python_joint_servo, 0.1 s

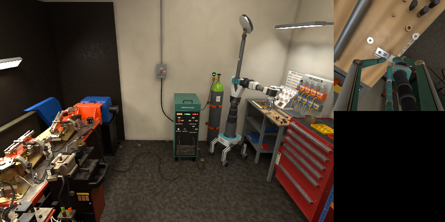R joints 90 110 -96 136 -96 84 45, 232 -395 918, 0 0 -100, -95 32 0, 24, tips 0 -18 200, 15 9 199, -16 9 200. Torso joints 363. Base. Camera -2081 -1893 1830, 43 83 -36, 89 -46 0
arm.servo_j([1.574, 1.917, -1.680, 2.373, -1.674, 1.470, 0.785])
arm.gripper.move(0.024)
arm.move_thumb(0.000, -0.018, 0.200)
arm.move_index(0.015, 0.009, 0.199)
arm.move_middle(-0.016, 0.009, 0.200)
torso.move(0.363)
base.move(0.000, 0.000, 0.000)

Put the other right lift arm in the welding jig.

arm.servo_j([1.538, 1.899, -1.737, 2.359, -1.730, 1.398, 0.796])
arm.gripper.move(0.023)
arm.move_index(0.015, 0.008, 0.199)
